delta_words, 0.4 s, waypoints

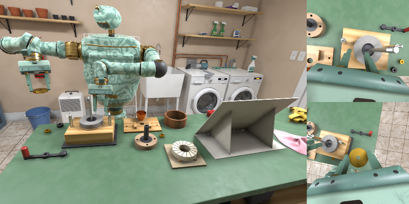R -493 247 674, 28 87 -40, -81 -1 -58, 53. L -244 353 709, 3 90 -44, -100 0 -7, 40. Base. Camera 493, 2 39 92, 100 -6 0

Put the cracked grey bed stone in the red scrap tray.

R right 0 close 10 L right 2 down 41 near 20 B500500500
